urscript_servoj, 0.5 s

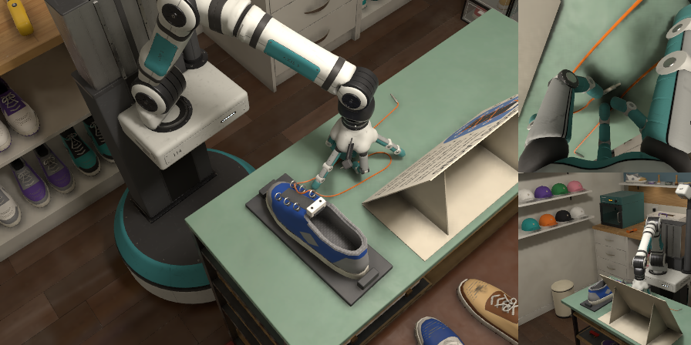R joints -23 20 92 0 68 -138, 568 210 9, 1 -1 -100, -94 34 -1, 18, tips 0 -17 132, 113 -36 129, 10 14 133, -10 14 133, -113 -37 129. Torso joints 450. Base. Camera 1087 -420 1114, -48 33 -81, 66 75 -8
servoj([-0.3936, 0.3460, 1.6045, -0.0074, 1.1849, -2.4004])
rq_move(225)
set_thumb([0.000, -0.017, 0.132])
set_index([0.113, -0.036, 0.129])
set_middle([0.010, 0.014, 0.133])
set_ring([-0.010, 0.014, 0.133])
set_little([-0.113, -0.037, 0.129])
set_torso([0.450])
set_base([0.000, 0.000, 0.0000])

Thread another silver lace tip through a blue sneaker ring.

servoj([-0.3893, 0.3618, 1.6074, -0.0041, 1.1720, -2.3981])
rq_move(232)
set_thumb([0.000, -0.014, 0.132])
set_index([0.113, -0.037, 0.129])
set_middle([0.008, 0.011, 0.133])
set_ring([-0.008, 0.011, 0.133])
